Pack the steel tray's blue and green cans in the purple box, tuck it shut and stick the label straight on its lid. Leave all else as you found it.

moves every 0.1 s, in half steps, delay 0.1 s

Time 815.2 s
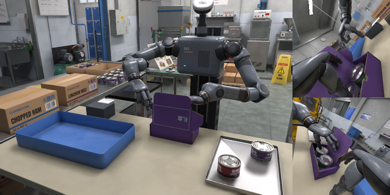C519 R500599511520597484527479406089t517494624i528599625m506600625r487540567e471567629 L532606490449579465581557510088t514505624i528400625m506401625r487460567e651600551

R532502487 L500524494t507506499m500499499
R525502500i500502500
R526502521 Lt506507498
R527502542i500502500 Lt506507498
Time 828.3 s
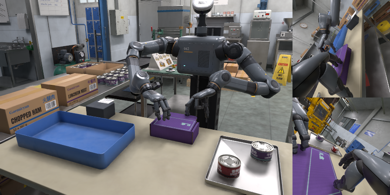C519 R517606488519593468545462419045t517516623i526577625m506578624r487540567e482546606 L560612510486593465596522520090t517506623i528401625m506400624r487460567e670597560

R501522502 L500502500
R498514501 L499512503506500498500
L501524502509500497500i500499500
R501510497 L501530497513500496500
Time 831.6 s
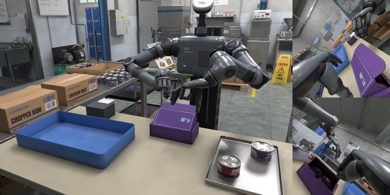C519 R529593528497563422493422437000t517540624i524552625m506551625r487540567e474583649 L536590475472595488591522465090t517507623i528400625m506400625r487460567e631572529

R580520467472532486500r500500497e590606428 L445558449493508492500
R556512471480522492500t501506498i500496498m500498499r500500497 L464542468494504496500
R529504486491510497500t501503499i500498499m500500501r500500497 L484522484497502497500
R512500498m500500501r500500497 L496506495
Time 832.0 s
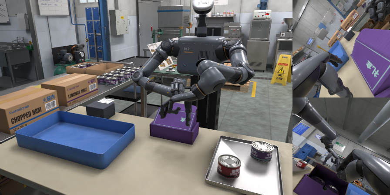C519 R540595522487552416478416451000t517541623i524552625m506550624r487540564e487598638 L527599467475596487590518461090t517507623i528400625m506400625r487460567e617567528

R503500503497500499500t500503499m500499500
Rt500503499i500498499m500499499r500501499
hold
L500502500
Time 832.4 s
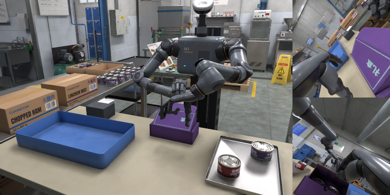C519 R540595522487551415477415453000t517541623i524552625m506550624r487541561e488599638 L527599467476596486590517460090t517507623i528400625m506400625r487460567e615566528

hold
R499498496 L497512505
R496496489502502499500i500497499 L493536511
R494498483 L492554513
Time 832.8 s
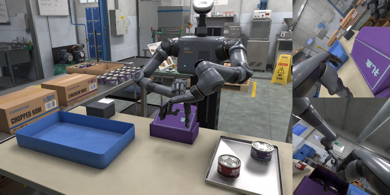C519 R540595522487551415477415452000t517541623i524552625m506550624r487541561e488599637 L527601467476596486590517461090t517507623i528400625m506400625r487460567e615566529

R494500481500502500500 L492558515
R495500485 L492552515
R496500489 L492548515
R495504491 L495540516500498500500
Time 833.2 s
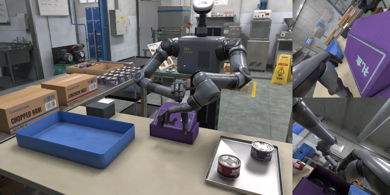C519 R539595518486552415476415452000t517541623i524552625m506550624r487541561e489599635 L525614471476596486590517461090t517507623i528400625m506400625r487460567e615574531

R495506491 L498526513
R495506491 L501516508
R494508489 L501506504
R494512489
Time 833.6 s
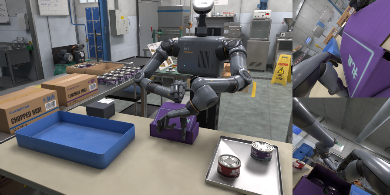C519 R538596516486551415476415452000t517541623i524552625m506549624r487541561e490599634 L525618473476596486591517461090t517507623i528400625m506400625r487460567e616576532

R494514487e499494492
R493514485
R489514480
R488520477
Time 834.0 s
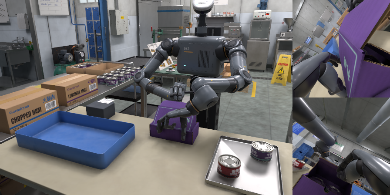C519 R537598514486551415476415453000t516541623i524552625m506549624r487541561e490598633 L525618473476596486591517462090t516506623i528400625m506400625r487460567e617576532

R487524473
R489522472 Lt501500500
R489520478
R487518481
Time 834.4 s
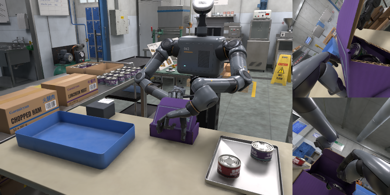C519 R534603508486551415476415452000t516541623i524552625m506550624r487541561e491598631 L524618473476596486591517462090t517506623i528400625m506400625r487460567e617576532

R487518479 Li500500499
R488516477
R487512475
R495502491e497494492
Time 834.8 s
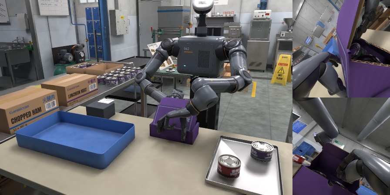C519 R532607503486551415476415452000t516541623i524552625m506550624r487541561e492598628 L525618473476596486591517462089t517506623i528401624m506400625r487460567e617576532

R511490522e492498509 Li500499500
R520478542e490504522
R521470544e492504521
R520466540
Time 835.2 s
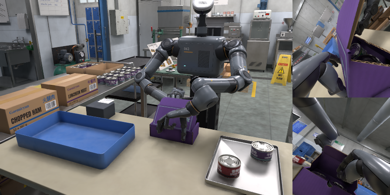C519 R534603509486552415476415452000t516541623i524552625m506550624r487541561e490598631 L525618473476596486591517462090t517506623i528400624m506400625r487460567e617576532

R518470536
R516476528
R510486518
Li500499501
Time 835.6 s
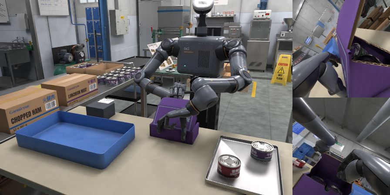C519 R537598515486552416476415452000t516541623i524552625m506550624r487541561e490599634 L525618473476596486591517461090t517506623i528400624m506400625r487460567e617576532

hold
hold
Li500499500
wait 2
R501480497514506504500 L502500499i500499499
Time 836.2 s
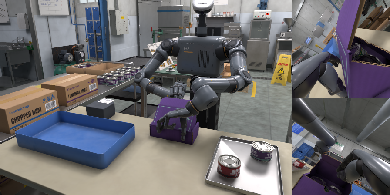C519 R537598515486552415476415452000t516541623i524552625m506550624r487541561e490599634 L524618473476596486591517461091t517506623i529398625m506400625r487460567e617576532

R502462493526512508500t500497500i500503501m500505501r500500501e507490464
R503460489533514510500t500487500i501512501m500514501r500499504 Li500499498
R498468482535512511500t500479501i502520500m500518501r500499505
R494480468536508513500t500482500i501515500m500519500
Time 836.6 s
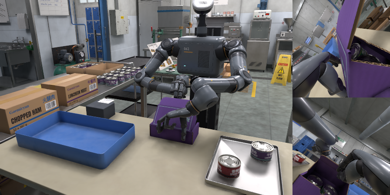C519 R537592513476565428477424439008t517534624i525559625m506559625r487540564e492596625 L525618473476596486591517462090t517506623i529399625m506400625r487460567e617576532

R488488458534504514500i501511499r500500502 Li500500498
R484496453534502512500m500510500
R482504453533502510500m500506500e510460446 L498500501i500502500
R484516463523502507500e508474466 Li500501501
